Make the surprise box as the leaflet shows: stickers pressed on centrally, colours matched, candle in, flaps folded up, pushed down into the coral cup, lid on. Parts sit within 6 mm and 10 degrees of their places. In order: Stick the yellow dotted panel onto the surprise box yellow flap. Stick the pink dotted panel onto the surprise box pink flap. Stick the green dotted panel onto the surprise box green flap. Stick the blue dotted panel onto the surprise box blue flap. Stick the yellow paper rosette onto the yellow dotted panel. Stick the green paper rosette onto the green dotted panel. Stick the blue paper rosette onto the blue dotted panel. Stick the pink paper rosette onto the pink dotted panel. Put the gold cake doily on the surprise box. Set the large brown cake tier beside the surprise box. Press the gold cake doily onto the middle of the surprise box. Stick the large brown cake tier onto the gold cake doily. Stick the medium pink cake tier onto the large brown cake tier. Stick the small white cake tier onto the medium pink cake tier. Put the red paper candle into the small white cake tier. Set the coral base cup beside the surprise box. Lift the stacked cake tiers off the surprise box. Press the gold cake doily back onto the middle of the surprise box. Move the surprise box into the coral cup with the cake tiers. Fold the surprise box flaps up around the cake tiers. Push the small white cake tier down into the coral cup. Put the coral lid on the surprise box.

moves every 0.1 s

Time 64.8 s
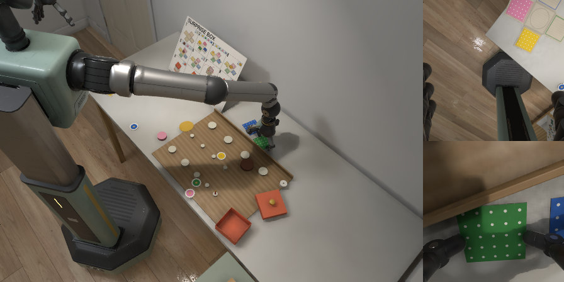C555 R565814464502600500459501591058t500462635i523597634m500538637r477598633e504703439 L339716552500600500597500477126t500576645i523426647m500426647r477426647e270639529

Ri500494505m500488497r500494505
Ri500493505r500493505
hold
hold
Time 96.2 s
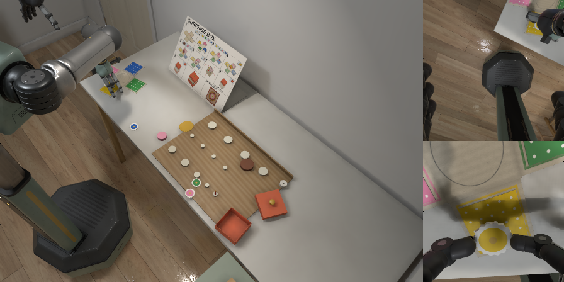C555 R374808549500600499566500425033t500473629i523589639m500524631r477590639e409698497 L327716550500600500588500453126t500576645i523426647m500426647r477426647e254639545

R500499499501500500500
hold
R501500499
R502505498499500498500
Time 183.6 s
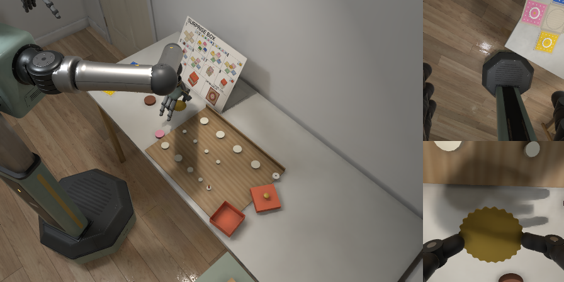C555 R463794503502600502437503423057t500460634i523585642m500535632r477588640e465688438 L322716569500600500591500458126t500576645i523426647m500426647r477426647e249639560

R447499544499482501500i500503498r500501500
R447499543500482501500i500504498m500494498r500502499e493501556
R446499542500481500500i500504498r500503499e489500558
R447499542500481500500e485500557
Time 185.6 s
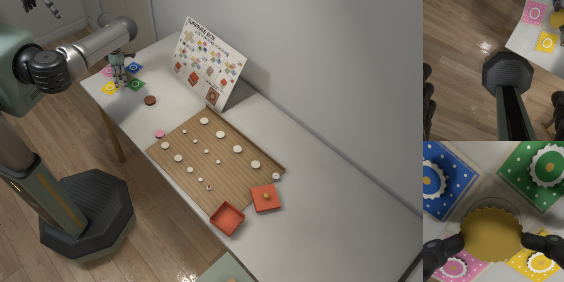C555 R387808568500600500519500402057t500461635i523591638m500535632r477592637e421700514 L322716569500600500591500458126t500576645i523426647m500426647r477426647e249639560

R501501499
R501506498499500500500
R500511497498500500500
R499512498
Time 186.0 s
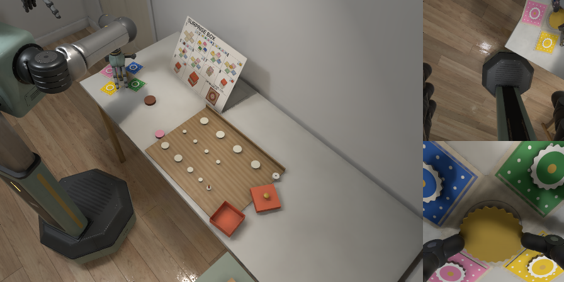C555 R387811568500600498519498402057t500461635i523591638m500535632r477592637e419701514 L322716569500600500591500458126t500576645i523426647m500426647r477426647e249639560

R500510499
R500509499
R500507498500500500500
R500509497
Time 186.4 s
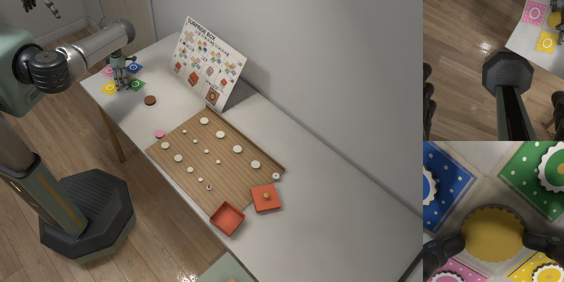C555 R387814568500600499518499402057t500461633i523591638m500536632r477592637e418703514 L322716569500600500591500458126t500576645i523426647m500426647r477426647e249639560

R500510497
hold
hold
R501504497499500500500
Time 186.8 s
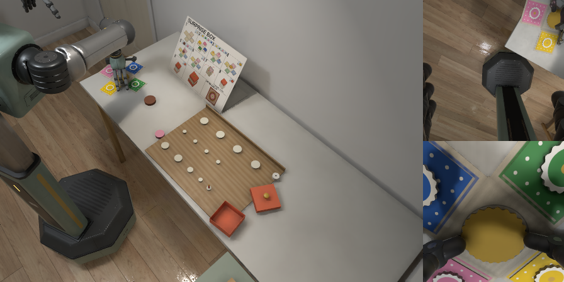C555 R387815568500600500518500402058t500462632i523591638m500538632r477592637e418704514 L322716569500600500591500458126t500576645i523426647m500426647r477426647e249639560

R501500499500500500500t500501501m500496499
R501498499t500499500m500500501
R501496499t500499500m500501501
R500489499t500499501m500502502e499491502
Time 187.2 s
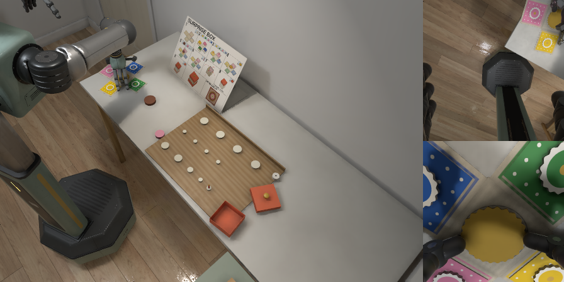C555 R388814569500600500518500402058t500462632i523591638m500538633r477592637e419703514 L322716569500600500591500458126t500576645i523426647m500426647r477426647e249639560

R499479498t500499502m500503502
R500468498t500497504m500504504
R501461498t500495507i500505497m500505508r500504497
R501462499t500497506i500508494m500502507r500507495
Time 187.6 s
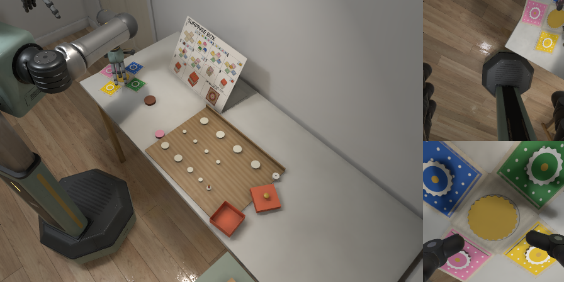C555 R387804568500600500518500402063t500460635i523591638m500541636r477592637e422695514 L322716569500600500591500458126t500576645i523426647m500426647r477426647e249639560

R500471499i500509494m500499505r500508494
R500484499i500506495r500507495
Ri500504496
Ri500503498r500503498
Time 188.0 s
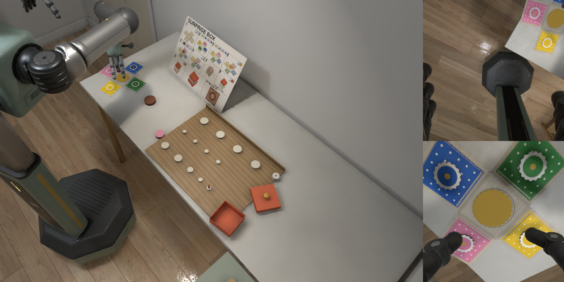C555 R387794569500600500518500402067t500457641i523600631m500542642r477601630e424690513 L322716569500600500591500458126t500576645i523426647m500426647r477426647e249639560

Rm500499500
hold
Rr500501499
R501499498
hold
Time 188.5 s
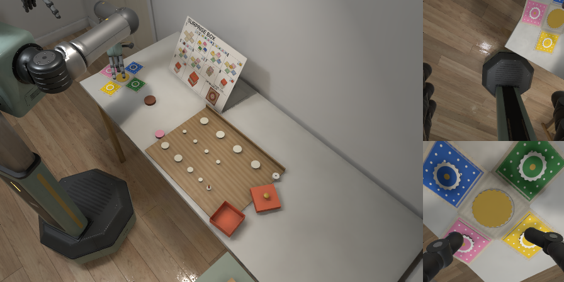C555 R388794568500600500518500402065t500458640i523603629m500541642r477601631e424691513 L322716569500600500591500458126t500576645i523426647m500426647r477426647e249639560

R501500498r500502498
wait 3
Rt500498501m500501501
Rt500490505m500509504
Rt500478507m500521506
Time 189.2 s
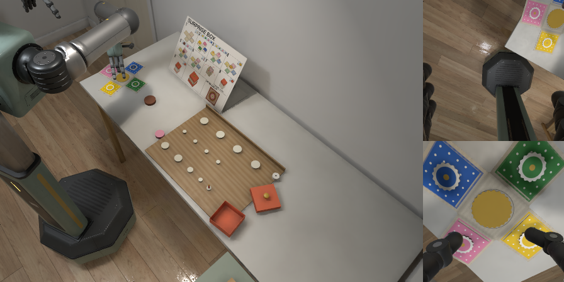C555 R388794568500600500518500402070t500456641i523602629m500543643r477601631e424691513 L322716569500600500591500458126t500576645i523426647m500426647r477426647e249639560

Rt500472505m500524505
Rt500475501m500521502
Rm500515499
hold
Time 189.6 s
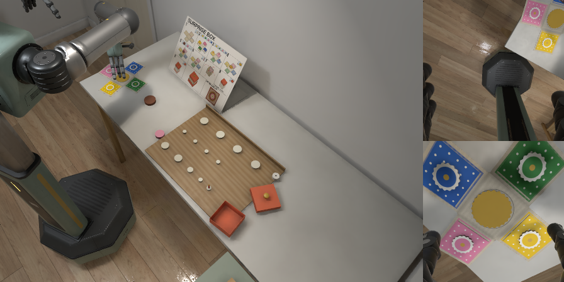C555 R388794568500600500518500402121t500429647i523602629m500568648r477601631e424691513 L322716569500600500591500458126t500576645i523426647m500426647r477426647e249639560

hold
hold
R510499489t500503500m500496500r500502498
R521499479501501500500t500506500m500493500
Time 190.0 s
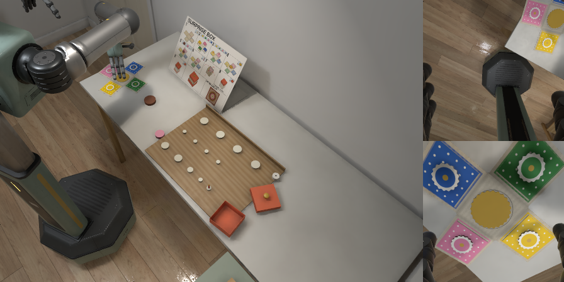C555 R389794567500600500518499402126t500425646i523602629m500573647r477601631e426690512 L322716569500600500591500458126t500576645i523426647m500426647r477426647e249639560

R531499468501503500500t500509500m500490500
R537499461500505500500t500510499m500490499
R541499457500506500500t500509499m500489499
R543500455500506500500t500508499m500489500e537494458
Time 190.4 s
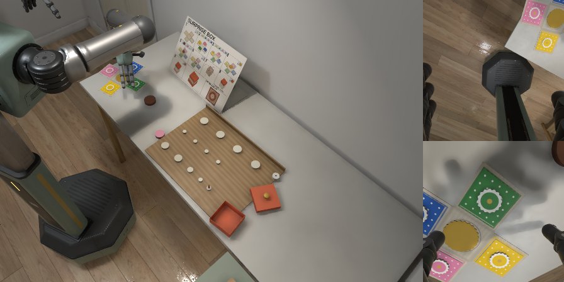C555 R402794554500600500513500401109t500435646i523602629m500562647r477600631e443690497 L322716569500600500591500458126t500576645i523426647m500426647r477426647e249639560

R543503455500506500500t500506499m500489500
R540507457500506500500t500506499m500489500
R534515463500505500500t500507500m500490500
R526520473500503500500t500508500m500495500
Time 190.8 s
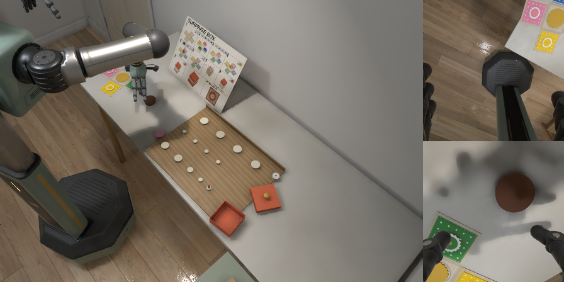C555 R422798533500600501503501400087t500443645i523602629m500548646r477600631e455689478 L322716569500600500591500458126t500576645i523426647m500426647r477426647e249639560

R518521481500502500500t500509500m500496500
R511518488t500509500
R504510494t500502501i500499501m500490500r500502498
Rt500498500i500500499m500499500
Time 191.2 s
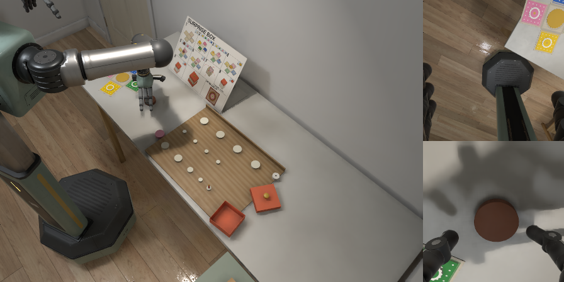C555 R427805527500600501501501400074t500451645i523602629m500543646r477600631e458693472 L322716569500600500591500458126t500576645i523426647m500426647r477426647e249638560

Rt500499500i500500499
R499499499t500504499i500501499
Rr500504496
Rt500504500
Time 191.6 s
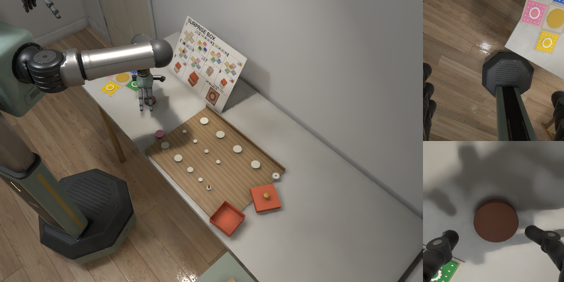C555 R427805527500600501501501400073t500453645i523603628m500543646r477600632e458693472 L322716569500600500591500458126t500576645i523426647m500426647r477426647e249638560

hold
Rr500503498
hold
Rr500503497
hold
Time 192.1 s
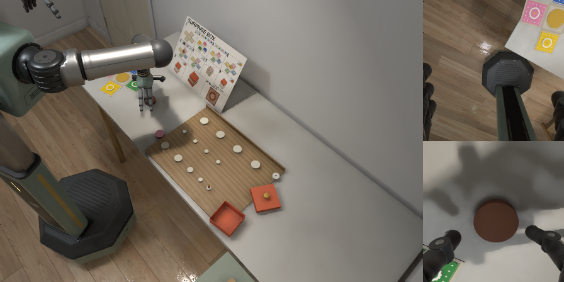C555 R427805527500600501501501400071t500454645i523603629m500543646r477602630e458693472 L322716569500600500591500458126t500576645i523426647m500426647r477426647e249638560

Rr500501499
hold
R499499500
hold
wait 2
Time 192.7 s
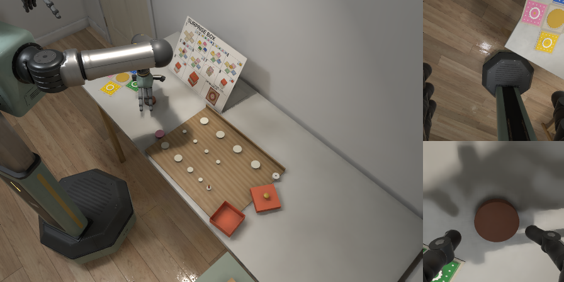C555 R427805527500600501501501400071t500454645i523603629m500543646r477603629e458693473 L322716569500600500591500458126t500576645i523426647m500426647r477426647e249638560

R500505498
R501511496499500500500
R501512496
R501510498
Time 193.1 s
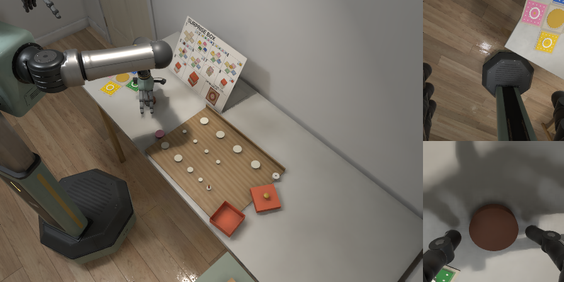C555 R428810526500600500501500400071t500454645i523603629m500543646r477603629e457695473 L322716569500600500591500458126t500576645i523426647m500426647r477426647e249638560

R500508499
R499506499
R499504500
R499503500
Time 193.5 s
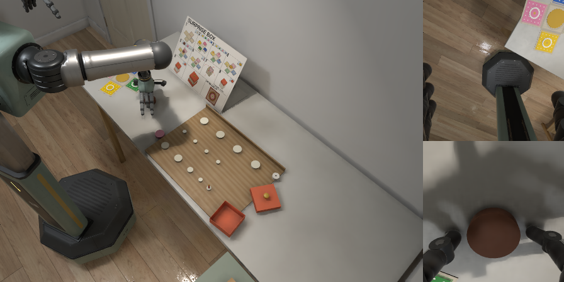C555 R428812526500600500501500400072t500454645i523603629m500544646r477603629e457697474 L322716569500600500591500458126t500576645i523426647m500426647r477426647e249638560

R499503499
hold
hold
R499500499t500503500m500496501
R499497499500500500500t500507500m500492501
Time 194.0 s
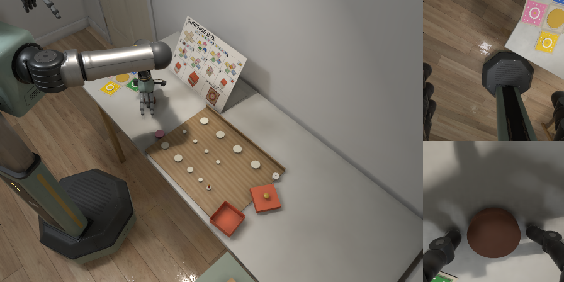C555 R428812526500600500501500400071t500455645i523603629m500543646r477603629e457697474 L322716569500600500591500458126t500576645i523426647m500426647r477426647e249639560

Rt500510500m500489501
R500497499t500508500m500493500
Rt500504499i500498502m500494499r500498502
Rt500507499i500494505m500490498r500494505
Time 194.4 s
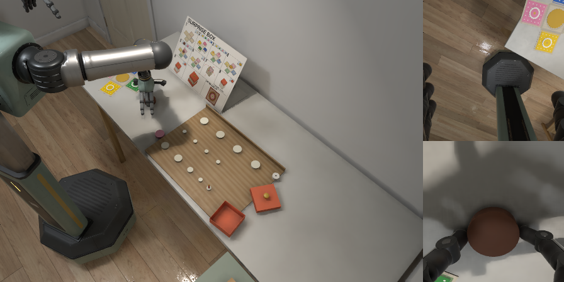C555 R428811526500600500501500400055t500463645i523602629m500535647r477602629e457696474 L322716569500600500591500458126t500576645i523426647m500426647r477426647e249638560

hold
Rt500507499i500494505m500490498r500494505
Rt500508499i500494505r500494505
Ri500494505r500494505
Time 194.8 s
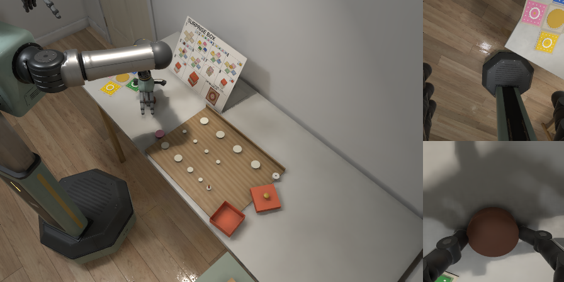C555 R428811526500600500501500400052t500463645i523596635m500534646r477596635e457696474 L322716569500600500591500458126t500576645i523426647m500426647r477426647e249638560

Ri500493505m500490499r500493505
Rt500507499i500494504r500493504
hold
Ri500496502r500495503
R499498499t500506499i500496502m500490498r500493504
